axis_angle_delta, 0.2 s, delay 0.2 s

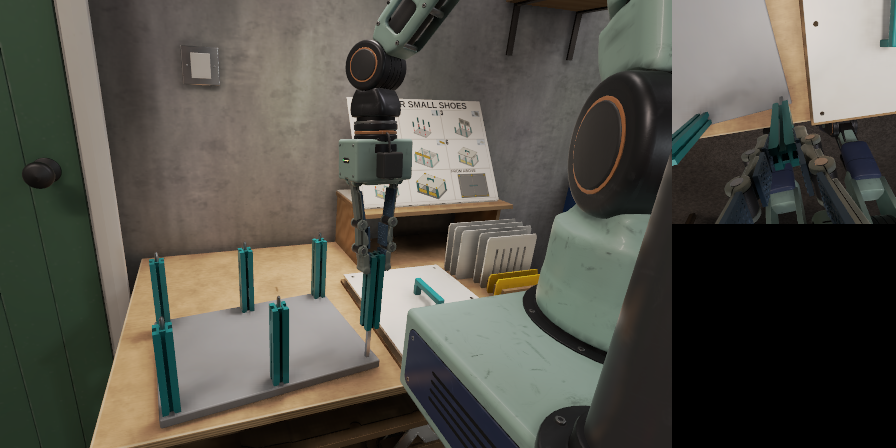R 354 77 201, -13 -1 -99, 10 -99 0, 23. Base. Camera -166 328 453, 89 -32 -33, -32 -95 4

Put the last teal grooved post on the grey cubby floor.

position: 0.0 0.0 -5.6; rotation: 0.07 -0.99 0.08 0.2; gripper: 0.0
base: 0.0 0.0 0.0
